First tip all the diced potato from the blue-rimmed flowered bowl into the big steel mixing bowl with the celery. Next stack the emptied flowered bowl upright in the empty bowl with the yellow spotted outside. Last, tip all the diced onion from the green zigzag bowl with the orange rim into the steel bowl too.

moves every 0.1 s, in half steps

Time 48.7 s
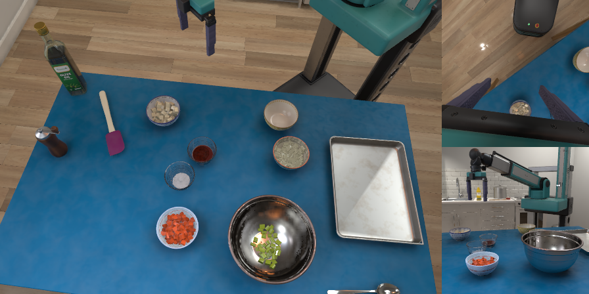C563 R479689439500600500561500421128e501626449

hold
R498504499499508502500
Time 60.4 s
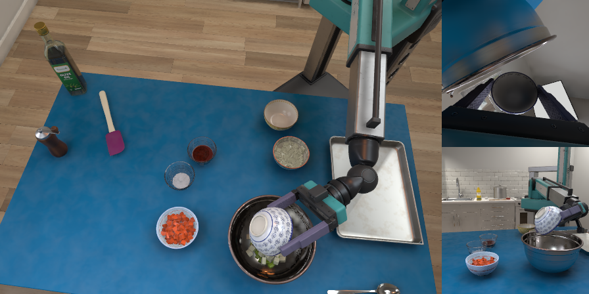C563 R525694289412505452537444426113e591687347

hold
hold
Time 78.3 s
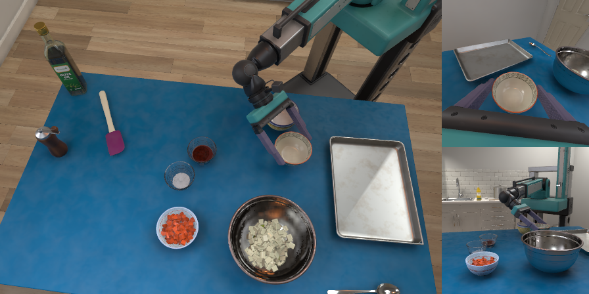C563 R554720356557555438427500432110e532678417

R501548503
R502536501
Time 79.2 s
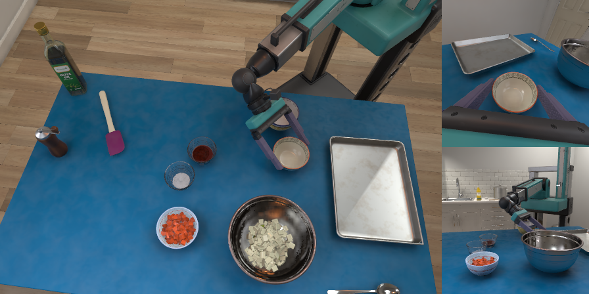C563 R554728356557555439427500432123e532685417

hold
hold
hold
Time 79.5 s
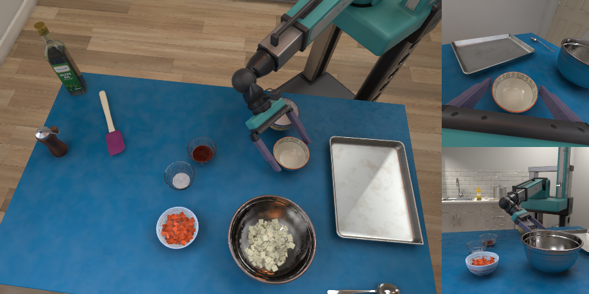C563 R554728356557555439427500432128e532685417

R496490503
R491474509
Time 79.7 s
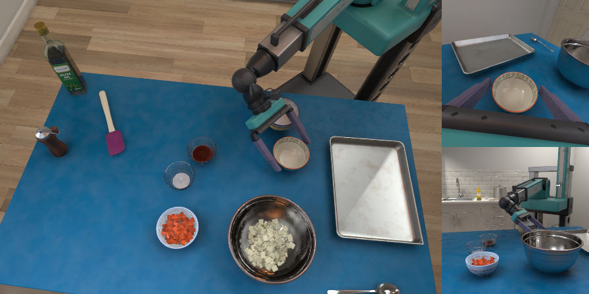C563 R554727356557555439427500432128e532685417

R485456517
R479440523
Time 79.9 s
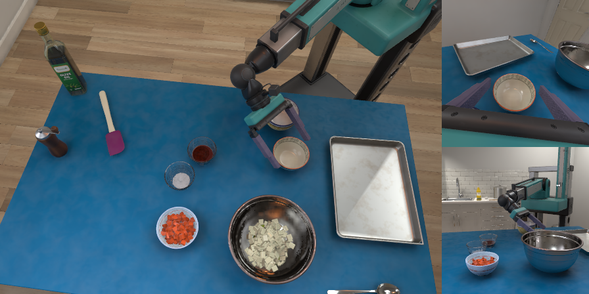C563 R553723358557555439427500432128e531681418

R476432526
R479434525
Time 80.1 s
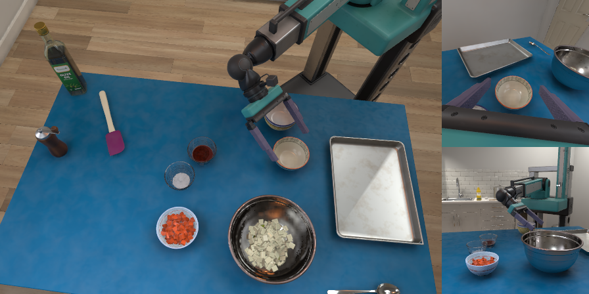C563 R550716361557555439427500432128e529675420

R480442521
R485452517
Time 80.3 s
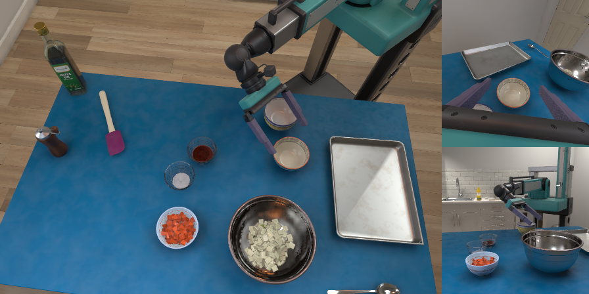C563 R548709363556555439427500432128e527670422

R490468511
R496486504
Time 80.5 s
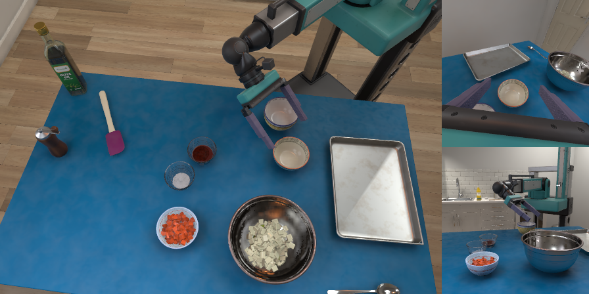C563 R547706364557555439427500432128e526666424

hold
hold
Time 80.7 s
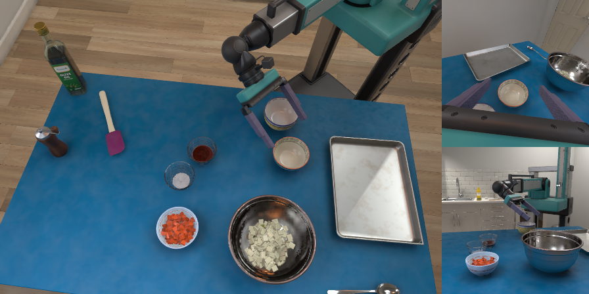C563 R547705364557555439427500432128e526666424

hold
hold
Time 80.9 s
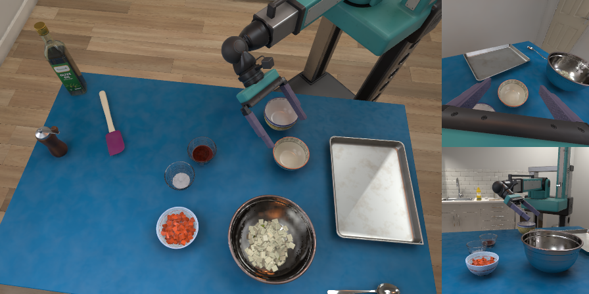C563 R547705364557555439427500432128e526666424

hold
hold
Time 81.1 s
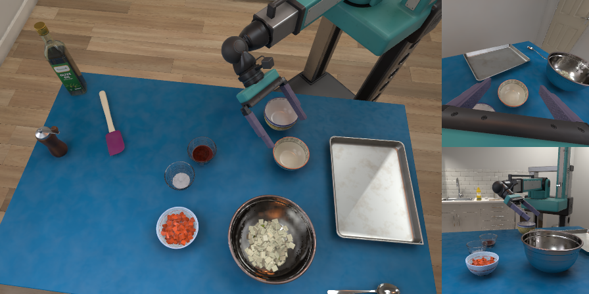C563 R547705364557555439427500432128e526666424

hold
hold
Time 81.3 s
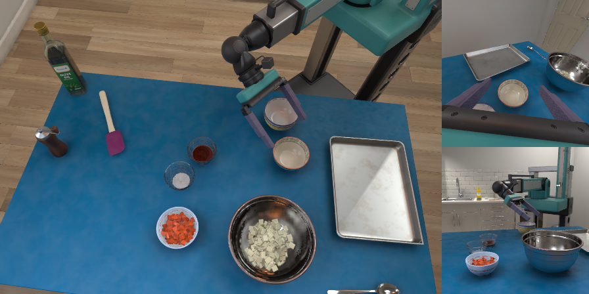C563 R547705364557555439427500432128e526666424

hold
hold
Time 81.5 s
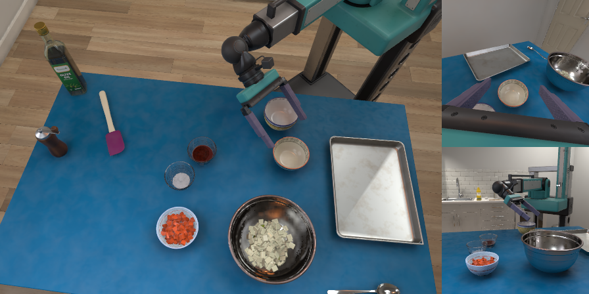C563 R547705364557555439427500432128e526666424

done
